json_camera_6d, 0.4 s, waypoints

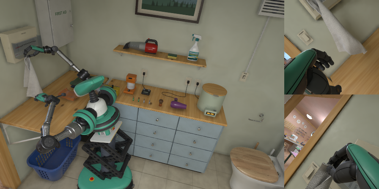R -931 -309 1531, -72 69 -10, -42 -54 -73, 0, tips 17 46 121, 20 57 126, 4 54 124, -12 51 122, -28 53 109. L -787 62 1508, -50 55 67, 65 75 -12, 55, tips 15 -12 124, 21 -82 125, 4 -82 125, -13 -82 122, -28 -84 109. Base. Camera 2011, 10 -85 -52
{"right": {"position": [-0.931, -0.309, 1.531], "rotation": [0.556, 0.480, -0.679, -0.421, -0.541, -0.728], "gripper": 0.000, "thumb": [0.017, 0.046, 0.121], "index": [0.020, 0.057, 0.126], "middle": [0.004, 0.054, 0.124], "ring": [-0.012, 0.051, 0.122], "little": [-0.028, 0.053, 0.109]}, "left": {"position": [-0.787, 0.062, 1.508], "rotation": [0.567, -0.378, 0.732, 0.655, 0.746, -0.122], "gripper": 0.055, "thumb": [0.015, -0.012, 0.124], "index": [0.021, -0.082, 0.125], "middle": [0.004, -0.082, 0.125], "ring": [-0.013, -0.082, 0.122], "little": [-0.028, -0.084, 0.109]}, "base": [0.000, 0.000, 0.000]}

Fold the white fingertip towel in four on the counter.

{"right": {"position": [-0.932, -0.307, 1.530], "rotation": [0.575, 0.471, -0.669, -0.422, -0.530, -0.735], "gripper": 0.000, "thumb": [0.017, 0.063, 0.114], "index": [0.020, 0.043, 0.120], "middle": [0.004, 0.049, 0.122], "ring": [-0.012, 0.051, 0.122], "little": [-0.028, 0.053, 0.109]}, "left": {"position": [-0.786, 0.062, 1.508], "rotation": [0.567, -0.378, 0.732, 0.655, 0.746, -0.122], "gripper": 0.055, "thumb": [0.015, -0.012, 0.124], "index": [0.021, -0.081, 0.125], "middle": [0.004, -0.082, 0.125], "ring": [-0.013, -0.082, 0.122], "little": [-0.028, -0.084, 0.109]}, "base": [0.000, 0.000, 0.000]}
